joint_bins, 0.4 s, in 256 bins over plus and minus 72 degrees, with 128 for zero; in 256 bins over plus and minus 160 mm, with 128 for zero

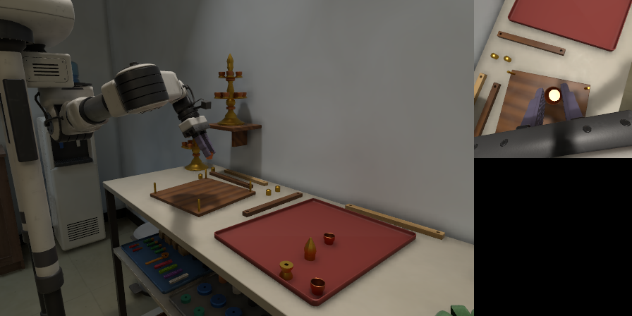R joints 83 103 -80 139 79 -100 -66, 603 -160 187, 26 -43 -86, -86 -51 0, 27. Torso joints 601. Base. Camera 58 -953 387, 62 75 -22, 77 -64 -1

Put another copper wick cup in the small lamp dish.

93 135 128 118 136 125 139 34 129 128 128 128
